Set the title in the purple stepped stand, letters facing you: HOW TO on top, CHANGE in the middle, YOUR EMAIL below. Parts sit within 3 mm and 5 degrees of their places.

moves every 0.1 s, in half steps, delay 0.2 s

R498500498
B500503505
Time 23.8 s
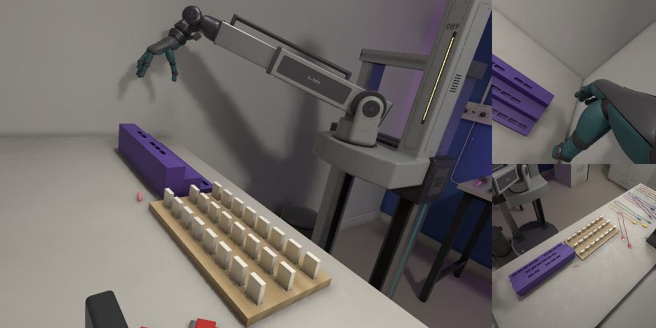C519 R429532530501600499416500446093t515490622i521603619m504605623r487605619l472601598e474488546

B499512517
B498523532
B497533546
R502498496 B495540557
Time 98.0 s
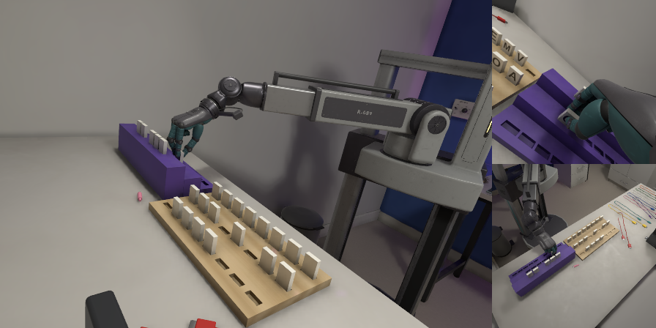C519 R467573461484598486426479437006t514538622i524560622m505558622r492529564l483531556e518528490

Rt500499500i500501500m500501500r500500499
R500500498t500498500i500502500m500502500
Rt500497500i500503500m500503500
Ri500502500
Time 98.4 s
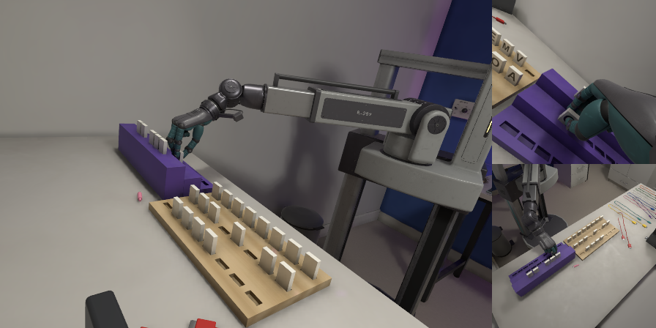C519 R467573461483597485426477437010t514536622i523561622m505560622r492529564l483531556e518529491

R500498500t501496500i500503501m500502501r500500504l500500506
Rm500502501r499501509l499500505
Rm501502501l499501509
Rr499501505l500500504
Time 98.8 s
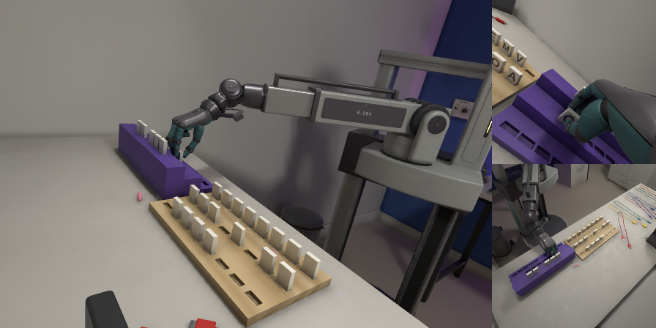C519 R467573461483597485426477437017t515532622i524565623m505563622r492529567l483531559e518529491

Ri500499500r500502505l500501507
R500488498r500501503l500501503
R500468498r500501503
R504448486l500501502
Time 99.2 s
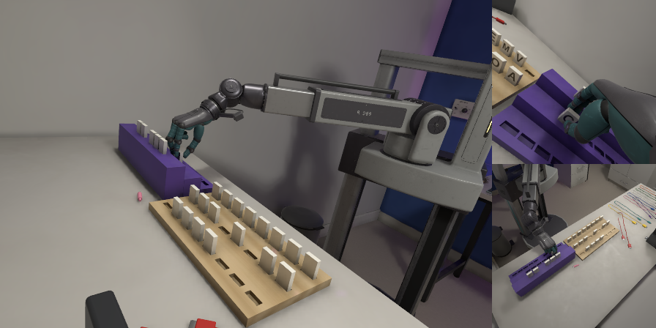C519 R467573461483597485426477437019t515531622i524565623m506564623r491530576l482531567e518529491

R512432465502502498500l500500503
R524444435504502497500l500500503
R537476402505502495500
R543502383505502495500
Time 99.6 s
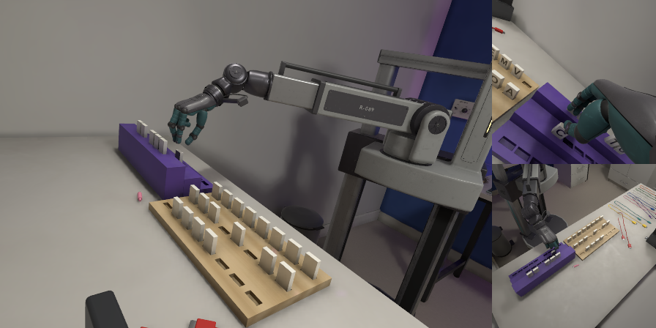C519 R469561456484598486425479437019t515531622i524565623m506564623r491531578l482532569e520520488

R546512377505502495500
R546514377505500493500
R546514379505500493500
R546514379505502493500
